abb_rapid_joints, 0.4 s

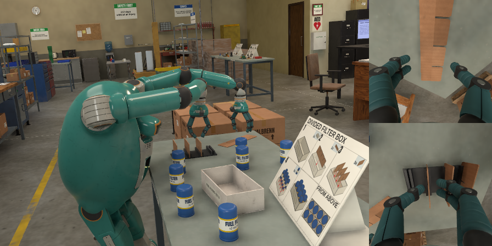R joints 111 -10 -70 54 95 -92 -112, 331 249 107, -8 -2 -100, -95 -30 8, 23, tips 0 -20 145, 12 19 146, -12 19 146. L joints 91 74 -95 60 -70 75 140, 540 501 66, 1 -1 -100, -75 66 -1, 81, tips 0 50 146, 12 -48 147, -12 -48 147. Torso joints 475. Base. Camera 500 -1494 576, -13 97 -23, 99 12 -7
T_ROB_R: MoveAbsJ [110.7,-9.8,-70.5,53.6,94.8,-92.1,-111.9], vmax, fine, tool0;
T_ROB_R: g_MoveTo 22.8;
T_ROB_R: Set_thumb [0.0,-20.5,145.4];
T_ROB_R: Set_index [11.5,19.4,146.2];
T_ROB_R: Set_middle [-11.5,19.4,146.2];
T_ROB_L: MoveAbsJ [90.9,74.4,-95.2,59.6,-70.0,75.0,139.7], vmax, fine, tool0;
T_ROB_L: g_MoveTo 81.2;
T_ROB_L: Set_thumb [0.0,49.9,145.6];
T_ROB_L: Set_index [11.5,-48.5,146.7];
T_ROB_L: Set_middle [-11.5,-48.5,146.6];
Set_torso [474.8];
Set_base [0.0,0.0,0.0];

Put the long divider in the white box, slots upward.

T_ROB_R: MoveAbsJ [110.1,-10.0,-70.7,53.2,94.9,-91.9,-112.3], vmax, fine, tool0;
T_ROB_R: Set_thumb [0.0,-20.1,145.4];
T_ROB_R: Set_index [11.5,19.5,146.1];
T_ROB_R: Set_middle [-11.5,19.5,146.1];
T_ROB_L: MoveAbsJ [87.9,72.9,-97.1,58.9,-68.9,71.4,139.0], vmax, fine, tool0;
T_ROB_L: g_MoveTo 81.8;
T_ROB_L: Set_thumb [0.0,50.0,145.4];
T_ROB_L: Set_index [11.5,-49.1,146.4];
T_ROB_L: Set_middle [-11.5,-48.9,146.4];
Set_torso [476.5];
